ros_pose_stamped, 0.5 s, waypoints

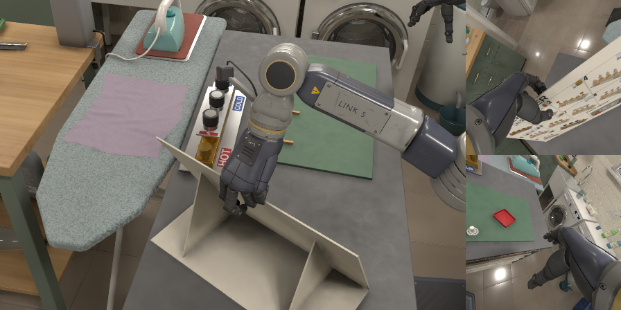R 467 -158 201, 0 0 -100, 100 0 0, 96, tips 15 -12 123, 21 106 124, 4 106 125, -13 107 122, -28 104 102. L 309 672 247, 3 -31 -95, 12 -94 31, 40, tips 15 -20 125, 23 -74 125, 7 -75 125, -10 -40 66, -21 -39 59. Base. Camera -121 1122 893, 54 -51 -67, -67 -74 3
right_pose: {position: {x: 0.4670, y: -0.1584, z: 0.2006}, orientation: {x: -0.707, y: -0.707, z: 0.001, w: 0.000}}
right_gripper: {position: 0.0960}
right_thumb: {thumb_x: 0.0150, thumb_y: -0.0120, thumb_z: 0.1231}
right_index: {index_x: 0.0211, index_y: 0.1056, index_z: 0.1242}
right_middle: {middle_x: 0.0040, middle_y: 0.1063, middle_z: 0.1253}
right_ring: {ring_x: -0.0125, ring_y: 0.1067, ring_z: 0.1216}
right_little: {little_x: -0.0281, little_y: 0.1044, little_z: 0.1022}
left_pose: {position: {x: 0.3090, y: 0.6723, z: 0.2473}, orientation: {x: 0.985, y: 0.062, z: 0.008, w: 0.158}}
left_gripper: {position: 0.0399}
left_thumb: {thumb_x: 0.0146, thumb_y: -0.0197, thumb_z: 0.1247}
left_index: {index_x: 0.0235, index_y: -0.0742, index_z: 0.1252}
left_middle: {middle_x: 0.0066, middle_y: -0.0748, middle_z: 0.1248}
left_ring: {ring_x: -0.0096, ring_y: -0.0401, ring_z: 0.0662}
left_little: {little_x: -0.0214, little_y: -0.0388, little_z: 0.0593}
base: {forward: 0.0000, left: 0.0000, turn_left: 0.000}

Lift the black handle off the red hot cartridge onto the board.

right_pose: {position: {x: 0.4668, y: -0.1584, z: 0.2006}, orientation: {x: -0.707, y: -0.707, z: 0.001, w: 0.000}}
left_pose: {position: {x: 0.3057, y: 0.6904, z: 0.3059}, orientation: {x: 0.985, y: 0.062, z: 0.008, w: 0.158}}
left_gripper: {position: 0.0398}
left_thumb: {thumb_x: 0.0148, thumb_y: -0.0198, thumb_z: 0.1247}
left_index: {index_x: 0.0234, index_y: -0.0743, index_z: 0.1252}
left_middle: {middle_x: 0.0069, middle_y: -0.0755, middle_z: 0.1249}
left_ring: {ring_x: -0.0096, ring_y: -0.0401, ring_z: 0.0664}
left_little: {little_x: -0.0212, little_y: -0.0388, little_z: 0.0594}
base: {forward: 0.0000, left: -0.0001, turn_left: 0.000}
